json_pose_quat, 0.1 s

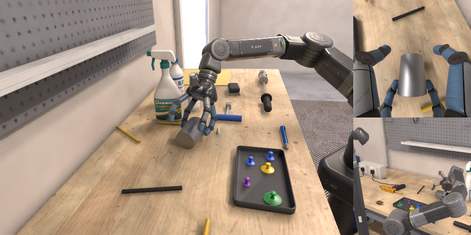R 434 -339 965, 58 26 -78, -10 -92 -38, 109, tips 0 -69 147, 68 0 147, 2 56 147, -56 -1 148. Camera 781 216 1332, -42 -78 -46, -86 50 -6
{"arm": {"position": [0.434, -0.339, 0.965], "rotation": [0.171, -0.936, 0.108, -0.288], "gripper": 0.109, "thumb": [0.000, -0.069, 0.147], "index": [0.068, 0.000, 0.147], "middle": [0.002, 0.056, 0.147], "ring": [-0.056, -0.001, 0.148]}}

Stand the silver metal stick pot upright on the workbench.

{"arm": {"position": [0.431, -0.342, 0.970], "rotation": [0.177, -0.934, 0.119, -0.286], "gripper": 0.105, "index": [0.069, 0.000, 0.146], "middle": [-0.001, 0.052, 0.147], "ring": [-0.052, 0.000, 0.147]}}
